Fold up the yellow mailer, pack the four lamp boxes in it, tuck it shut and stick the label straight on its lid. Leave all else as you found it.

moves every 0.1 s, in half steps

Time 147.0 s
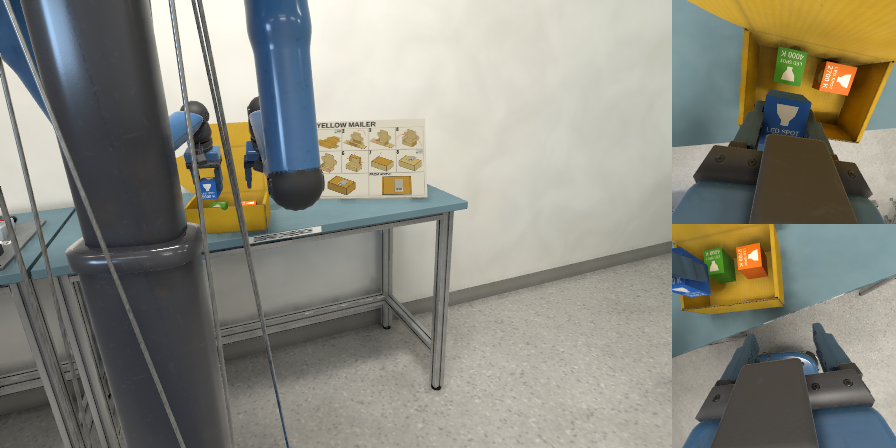C520 R450566528486586548598506517078e482540428 L402576556497597525600500509053e379536467

L498518499
L498538499
L500550500
L501556498
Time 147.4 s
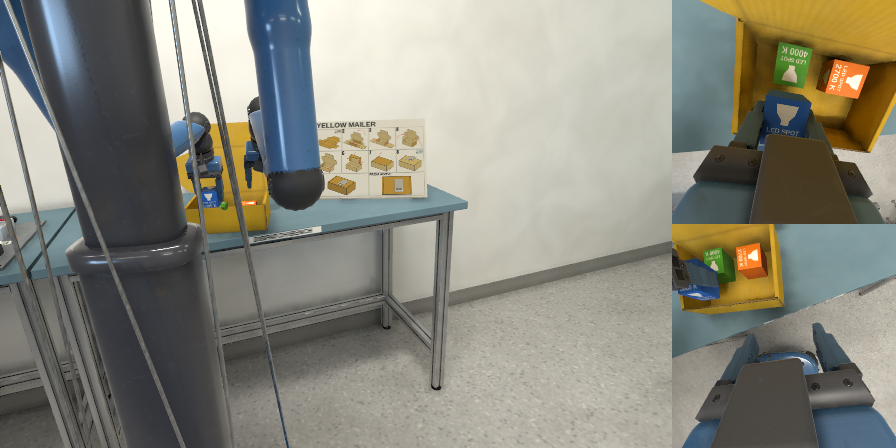C520 R450566529486586548598506517078e482540428 L402584556497597525600500509053e379536466

L500558497
L498556499
L498548499
L500538500
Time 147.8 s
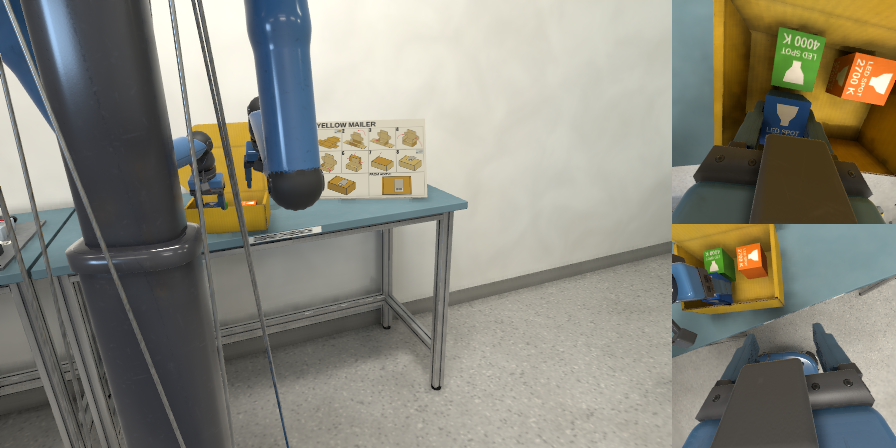C520 R450566528486586548598506517078e482540428 L402596556497597525600500509053e378536465

L500530500
L500522500
L501512498
hold
